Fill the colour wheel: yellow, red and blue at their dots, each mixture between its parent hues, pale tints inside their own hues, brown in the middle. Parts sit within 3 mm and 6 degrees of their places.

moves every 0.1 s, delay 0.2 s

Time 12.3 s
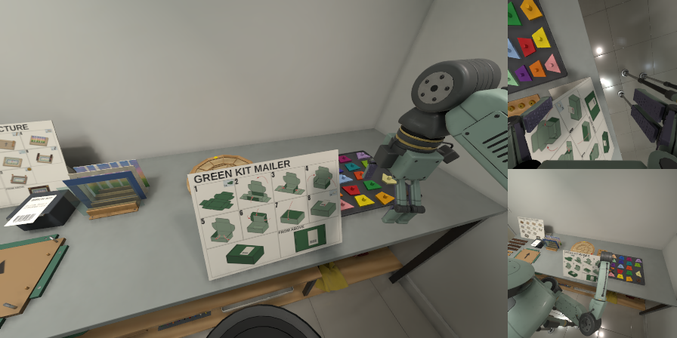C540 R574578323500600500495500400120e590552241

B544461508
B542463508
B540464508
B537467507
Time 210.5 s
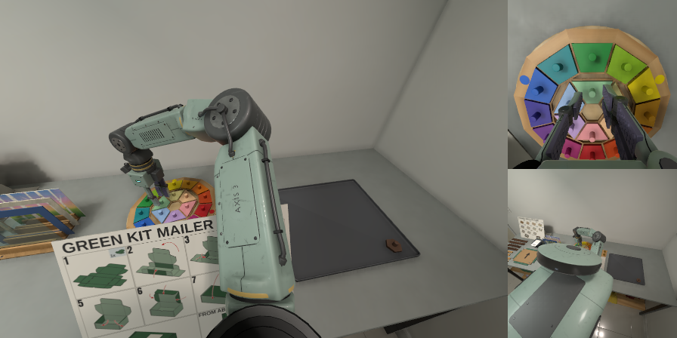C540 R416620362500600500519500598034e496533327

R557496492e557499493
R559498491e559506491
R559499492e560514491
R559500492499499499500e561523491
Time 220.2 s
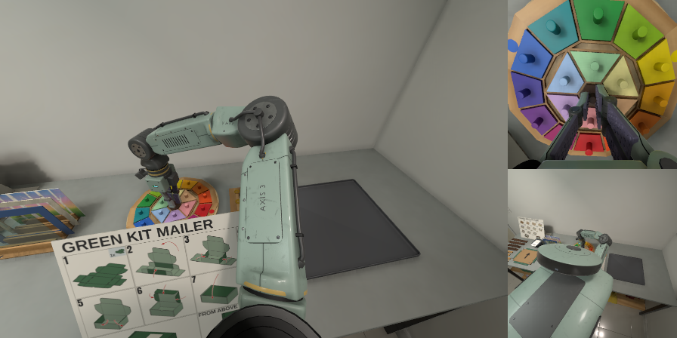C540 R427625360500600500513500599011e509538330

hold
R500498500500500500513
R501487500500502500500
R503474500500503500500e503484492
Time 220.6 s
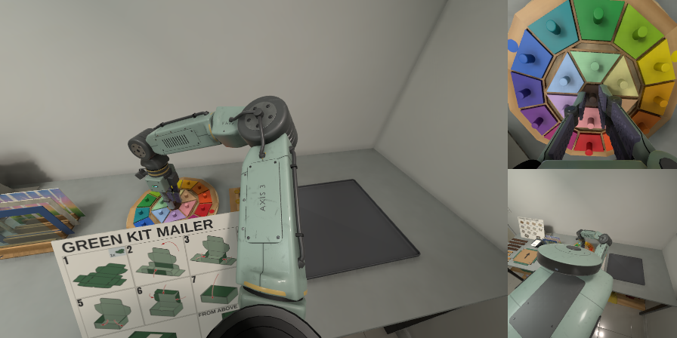C540 R427625360500600500513500599021e509538330

R513465501500504500500e512481489
R525464503500504500500e525486489
R538470505500505500500e536492489
R546478505500505500540e542498490
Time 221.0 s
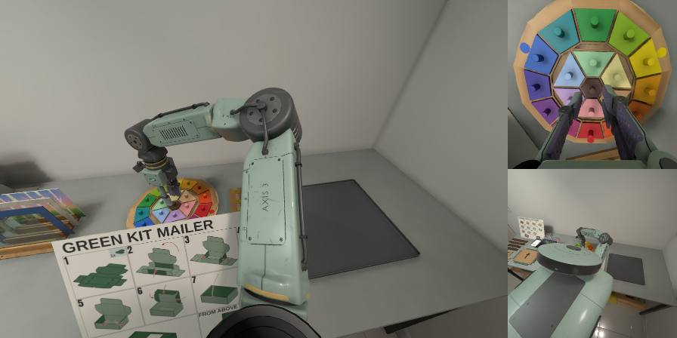C540 R430617360500600500517500599034e511533328

R550483505500505499540e546507492
R551485505499504499540e547516494
R551486506499503500540e548524494
R551487506500502500540e546528493
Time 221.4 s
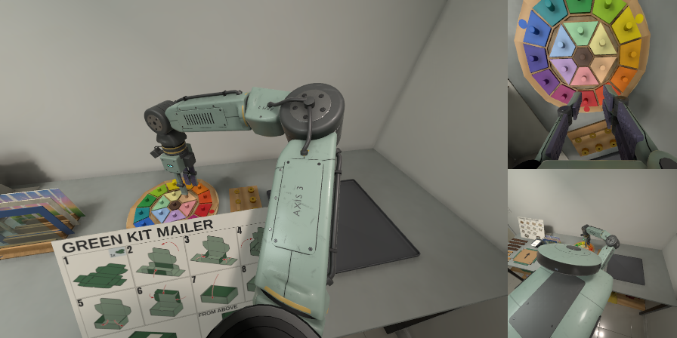C540 R447606362500600501524499597038e528531323

R552489506500503499540e540519488
R552490506499504499540e534506482
R549491506499504499540
R546493505500504499540
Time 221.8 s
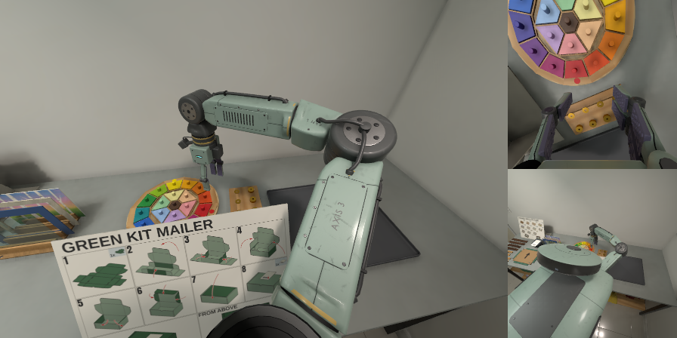C540 R469600365500600501528500596072e548541319

R539495504500504500500
R528497503
R516498502
R505499501500501499500
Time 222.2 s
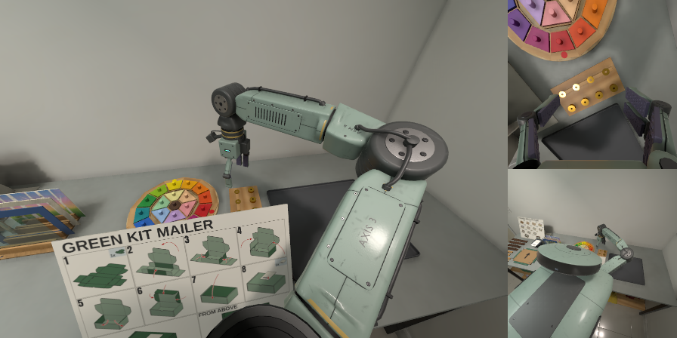C540 R488597367500600500533500594107e559541311

hold
hold
hold
hold
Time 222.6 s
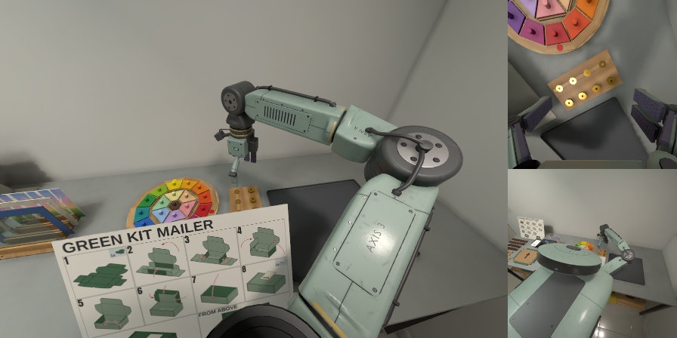C540 R493596367500600500535500594120e561542309

hold
hold
hold
hold
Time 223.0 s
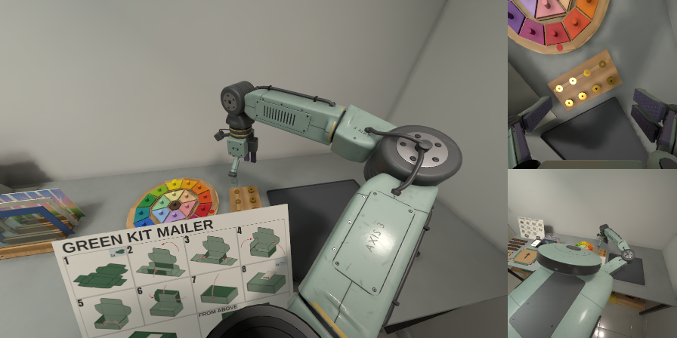C540 R492596367500600500535500594120e561542309

hold
hold
hold
hold
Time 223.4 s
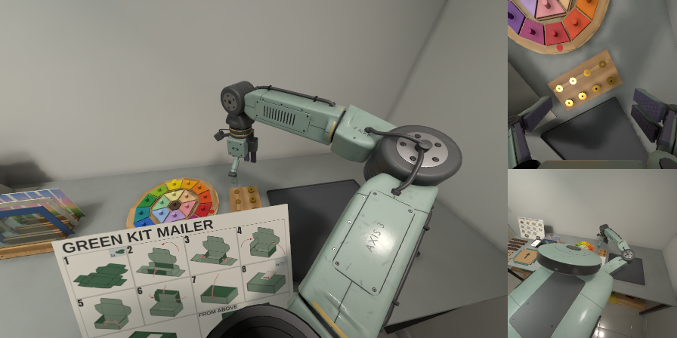C540 R492596367500600500535500594120e561542309

done
